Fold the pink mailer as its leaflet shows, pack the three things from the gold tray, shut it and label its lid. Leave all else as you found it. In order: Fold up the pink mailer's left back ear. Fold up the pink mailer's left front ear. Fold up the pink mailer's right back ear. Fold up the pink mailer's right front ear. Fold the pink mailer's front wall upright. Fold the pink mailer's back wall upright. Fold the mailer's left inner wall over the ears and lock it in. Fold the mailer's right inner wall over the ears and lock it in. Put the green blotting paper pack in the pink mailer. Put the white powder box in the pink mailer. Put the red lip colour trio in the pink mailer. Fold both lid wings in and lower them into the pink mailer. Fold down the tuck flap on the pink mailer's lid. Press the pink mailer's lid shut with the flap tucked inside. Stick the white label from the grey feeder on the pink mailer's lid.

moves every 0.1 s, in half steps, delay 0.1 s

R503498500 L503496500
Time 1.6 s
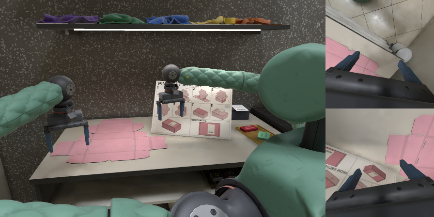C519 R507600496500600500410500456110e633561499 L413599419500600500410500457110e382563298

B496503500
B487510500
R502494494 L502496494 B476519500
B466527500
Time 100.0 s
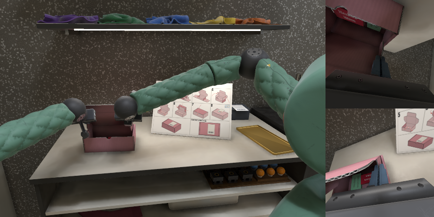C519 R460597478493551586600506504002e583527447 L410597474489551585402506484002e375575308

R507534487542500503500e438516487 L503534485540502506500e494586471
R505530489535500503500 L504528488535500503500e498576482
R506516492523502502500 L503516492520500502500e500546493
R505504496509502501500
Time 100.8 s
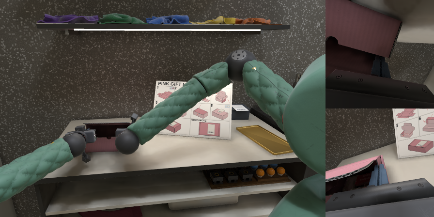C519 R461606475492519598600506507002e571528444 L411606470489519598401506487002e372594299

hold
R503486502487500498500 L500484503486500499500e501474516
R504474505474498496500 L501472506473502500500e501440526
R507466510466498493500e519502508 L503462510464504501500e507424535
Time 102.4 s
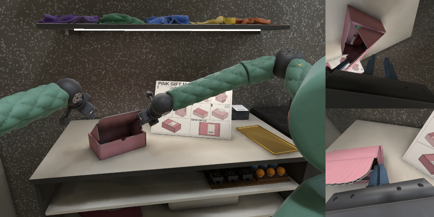C519 R470603485448566554568494573004e620528452 L424580456502567575427450547025e376555298

R500510544491456489500e504518508 L529460491489524529500
R502512546491458489500e500538517 L533464499491522526500
R502516548491460489500e499574532 L537472507491522523500
R501520547492462487500e497608542 L535478513490520520500
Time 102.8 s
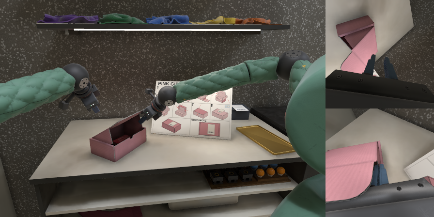C519 R469604493439571534544495590003e624530453 L429573455501572570446442561025e378550302

R502522546491462486500 L535480513490518520500
R496524544491460486500 L539478518491518523500
R475530541489454485500 L557474531490524527500e535460572
R458538534487454483500 L567478544489526529500e542456585
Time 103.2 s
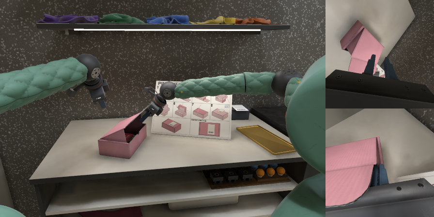C519 R469607503437576511516498599003e624551460 L436569459499577564466440572025e382543311

R452540519489462487500 L560482543491524526500e542466582
R458538507493474490500 L547486531493518520500
R476538500495488489500 L522490511496508509500
L506496502
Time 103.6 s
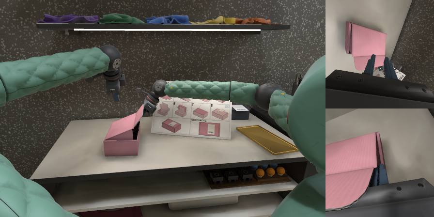C519 R460610509440579490489503599002e610563463 L449565467495581559491441580025e390534325

L497498500
hold
hold
R492536494
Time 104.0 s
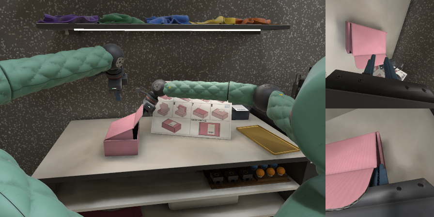C519 R460610509440579489487504599002e608564463 L450565468495581558493442581025e391534326

L498498499
hold
L498498499
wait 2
R496516495499498494500 L483498493
R502498497500500497500 L463496486
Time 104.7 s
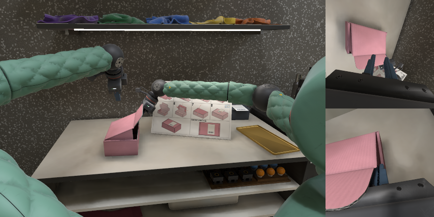C519 R460610509440579490487503599002e608564463 L449565468495581558493441581025e390535325

R502490497499500494500 L449492478
R502484494500502490500 L443488473e482514470
R508486486500512493500 L442488471e483512468
R515492479501524496500 L442490471
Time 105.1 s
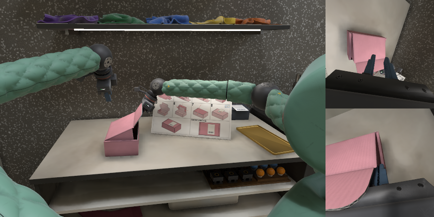C519 R459608509443581490488504599002e608561463 L439565464495581558492442581025e387537319

R523498475498536499500 L452492478
R525500469497544498500 L462496485
R523500465498548499500 L479498492500498500500
R520500458498550499500e499426477
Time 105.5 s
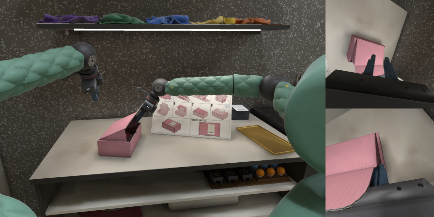C519 R463608504443582505514503599002e615551461 L427563460495581558492441581025e384540312

R516498454497550498500e481420472
R514496453497550498500
R509498450496550499500
R506498447497550500500
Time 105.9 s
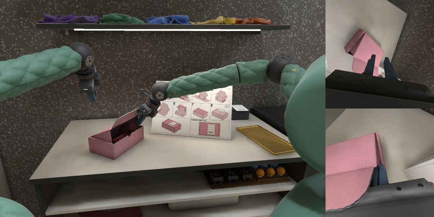C519 R466608494451582529554503584002e613526451 L426563459494581558492441581025e383540311

R503500445497550500500
R497500443497550500500
R491498444497550500500e420460467
R487498443497550500500e414466465
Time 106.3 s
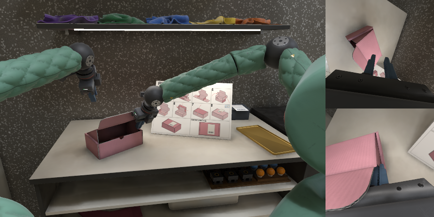C519 R466608483463582544579503562002e604515444 L426563459494581558492441581025e383540311

R482498443497550500500e409476466
R479500443497546500500
R481498454499540502500
R485498462499532502500
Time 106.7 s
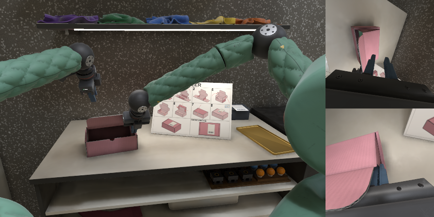C519 R462608470483582554597503526002e584505434 L426563459494581558492441581025e384540312

R491498479499516502500
R497498490497506500500
hold
hold
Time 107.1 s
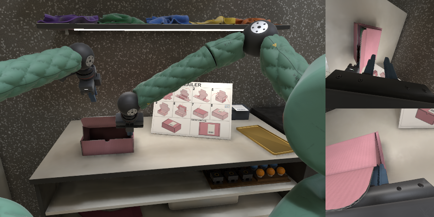C519 R460608467489582556599503514002e580505432 L426563459494581558492441581025e384540312

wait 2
L504496498
L507494497
hold
L506496499
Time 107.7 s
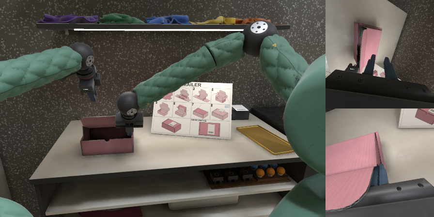C519 R460608467489582556599503514002e580505432 L427563459494581558492441581025e384540312

hold
L503498500
R503500500499500502518
hold
hold
